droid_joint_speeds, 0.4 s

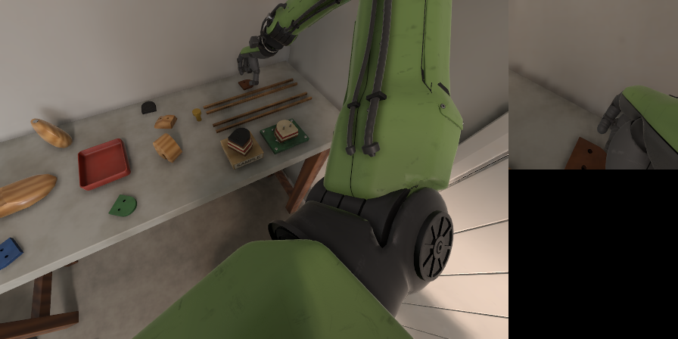R joints -46 135 83 14 150, 603 -413 23, 4 22 -97, 99 -15 1, 35, tips 15 12 111, 15 81 112, 6 44 74, -10 40 66. Torso joints 487. Base. Camera 103 -43 427, 40 -33 -86, -63 -78 0

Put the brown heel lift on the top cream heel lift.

[-0.10, 0.05, 0.02, -0.14, 0.04, 0.63, 0.000, 0.000, 0.000, 0.000, 0.000, 0.000, 0.000, 0.000, 0.000, 0.000, 0.000, 0.000, 0.000, 0.000, 0.000, 0.000]
